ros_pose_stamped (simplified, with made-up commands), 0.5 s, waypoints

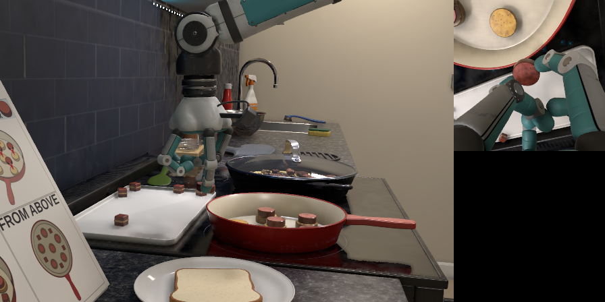R 745 54 89, -6 -1 -100, 98 19 -6, 39, tips 0 28 100, 22 -6 147, 16 22 108, -16 22 108, -21 -6 147. Base. Camera 562 963 282, 15 -98 -15, -99 -16 4
pose: {position: {x: 0.7446, y: 0.0540, z: 0.0894}, orientation: {x: -0.636, y: -0.771, z: 0.022, w: 0.019}}
gripper: {position: 0.0391}
thumb: {thumb_x: 0.0000, thumb_y: 0.0282, thumb_z: 0.1002}
index: {index_x: 0.0218, index_y: -0.0062, index_z: 0.1467}
middle: {middle_x: 0.0161, middle_y: 0.0220, middle_z: 0.1081}
ring: {ring_x: -0.0160, ring_y: 0.0220, ring_z: 0.1081}
little: {little_x: -0.0215, little_y: -0.0058, little_z: 0.1466}
base: {forward: 0.0000, left: 0.0000, turn_left: 0.000}

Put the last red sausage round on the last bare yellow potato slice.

pose: {position: {x: 0.6956, y: 0.0416, z: 0.0846}, orientation: {x: -0.578, y: -0.815, z: 0.031, w: 0.022}}
gripper: {position: 0.0390}
thumb: {thumb_x: 0.0000, thumb_y: 0.0281, thumb_z: 0.1003}
index: {index_x: 0.0140, index_y: -0.0054, index_z: 0.1433}
little: {little_x: -0.0137, little_y: -0.0052, little_z: 0.1431}
